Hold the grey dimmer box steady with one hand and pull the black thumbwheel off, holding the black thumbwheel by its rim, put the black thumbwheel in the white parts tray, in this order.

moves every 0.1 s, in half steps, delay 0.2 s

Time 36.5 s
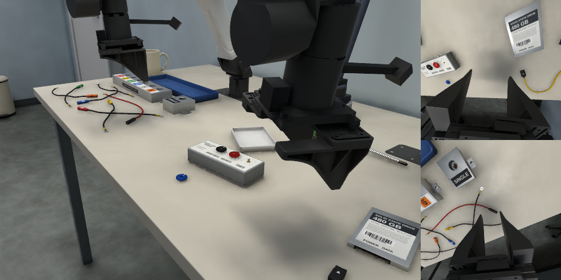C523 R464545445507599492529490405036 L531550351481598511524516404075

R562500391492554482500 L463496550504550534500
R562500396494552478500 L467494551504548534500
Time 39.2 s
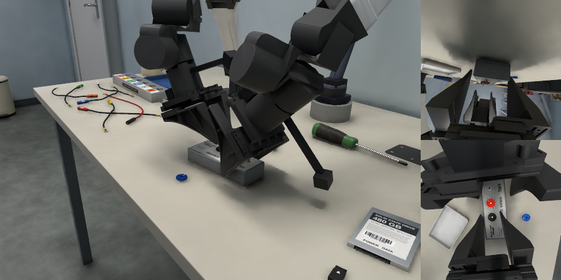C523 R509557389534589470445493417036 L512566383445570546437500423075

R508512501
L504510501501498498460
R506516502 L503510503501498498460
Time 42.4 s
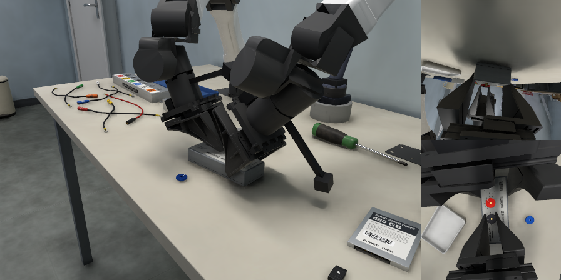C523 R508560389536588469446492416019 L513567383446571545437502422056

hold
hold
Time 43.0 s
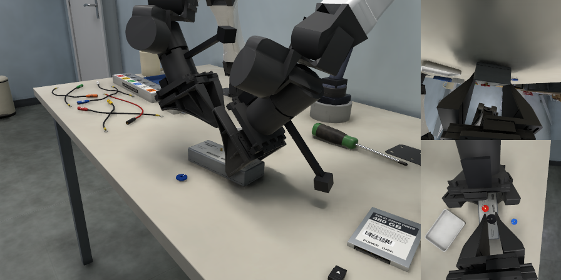C523 R507546387537583458447482417019 L513567383445570545437501422056

R543506598517494505500 L517516496497498490500
R553520596517494505500 L500502500501500498500
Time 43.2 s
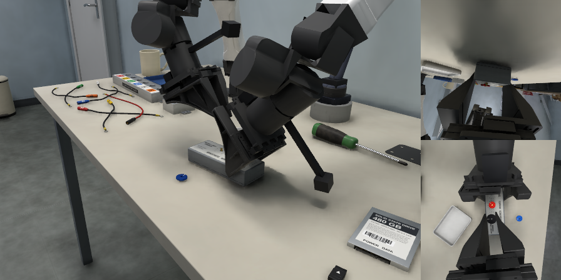C523 R511545397537585463449485415019 L512566383445570545437501422056

R558534587517492505500 L496498499500500500500
R557544578517492507500
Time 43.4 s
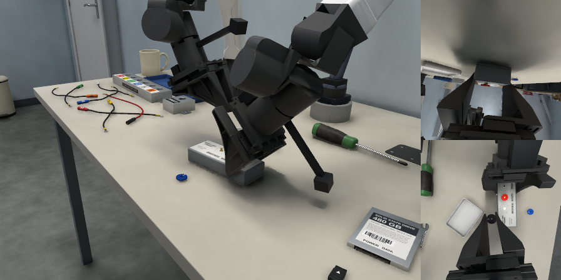C523 R514546404536587467450489414019 L512566383445570546437501423056

R546552557515494506500
R532554534512496507500
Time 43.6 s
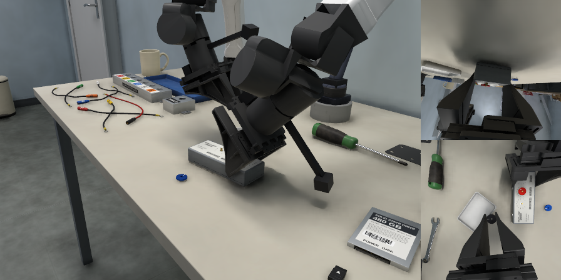C523 R520550412536589474453494412019 L512566383445569546437501423056

R518548515509496506500
R510538508507498503500
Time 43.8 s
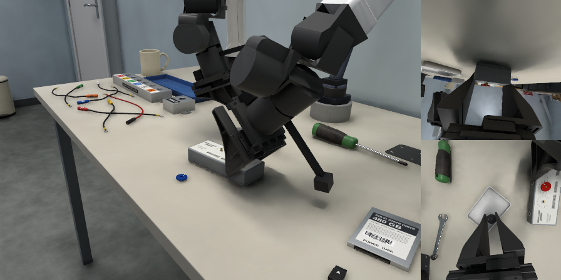C523 R524556417535591479454498411019 L512566383445569546437501423056

R507530505
R504520506
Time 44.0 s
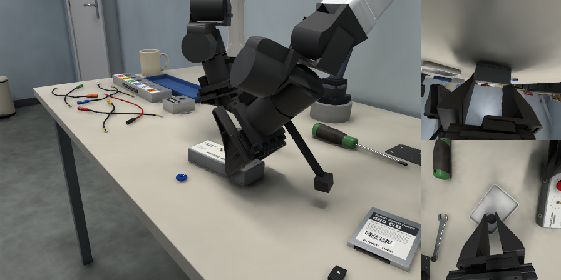C523 R525559418534592481455498411019 L512566383445569546437501423056

hold
hold
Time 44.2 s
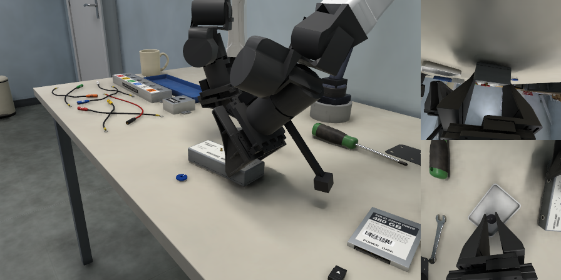C523 R526561418534592482455499411019 L512566383445569546437501423056

R502522505
R502534505
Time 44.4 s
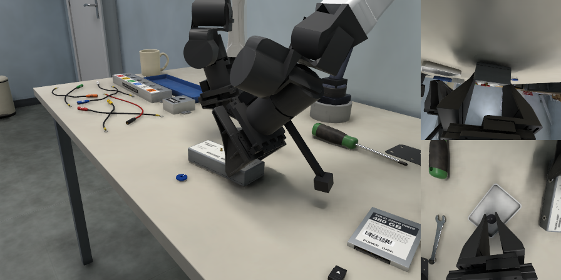C523 R526561418534592482455499411019 L512566383445569546437501423056

R500540506
R500538504
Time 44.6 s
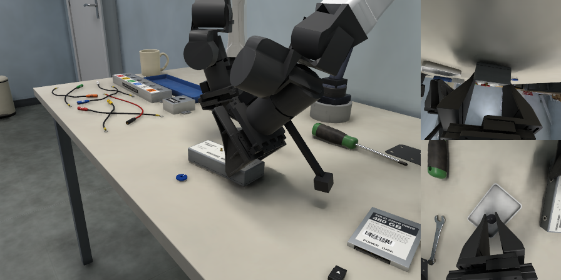C523 R526563418534592482455499411019 L512566383445570546437501423056

R501532503
R499528502
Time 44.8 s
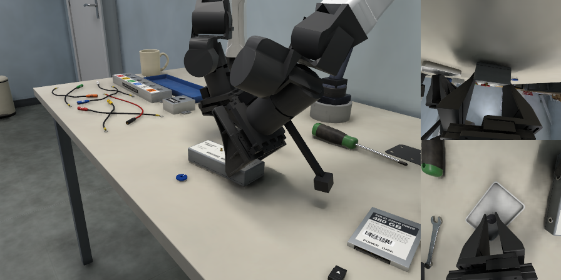C523 R526566418534592483455500411019 L512566383445570546437501423056

hold
hold
